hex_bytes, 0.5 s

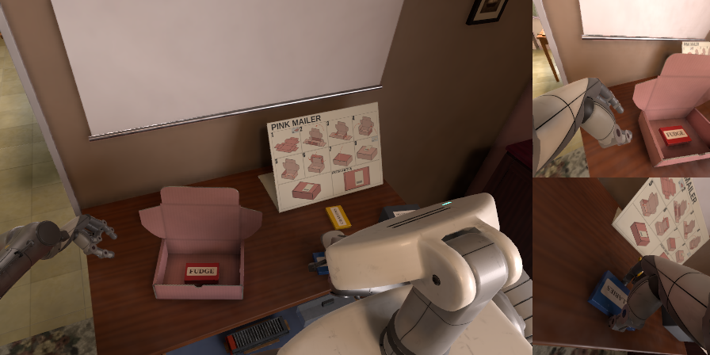R 254 969 688, 23 97 6, -15 -2 99, 43, tips 12 9 134, 17 89 136, 7 47 76, -11 44 68. L -340 814 603, 63 77 11, 17 0 -98, 23, tips 14 -23 134, 17 -78 136, 7 -47 80, -11 -43 71. Base. Camera 1745, 4 68 73, 100 -6 0

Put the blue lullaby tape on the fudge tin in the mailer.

90566B3FF76F803599BA47FA80D7FA8008008008008027B780080F7C0800800800800800800C5D800800800800800800800800800800800800800800800
